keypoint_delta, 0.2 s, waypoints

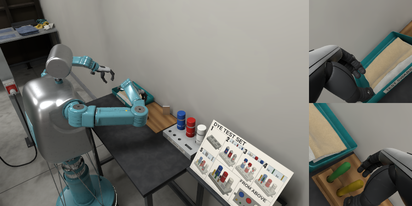R -141 922 1328, 0 100 0, 62 0 78, 60, tips 16 9 125, 21 85 126, 4 84 126. L -376 847 1526, 12 99 7, -85 14 -52, 33, tips 15 -23 124, 21 -71 125, 4 -71 125. Base. Camera 1038, -2 57 82, 100 4 0

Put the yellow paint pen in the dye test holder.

R500505500503500504497500497t500500500i500500500m500500500 L500500500496501498504500502t500500500i500500500m500500500 B500500500
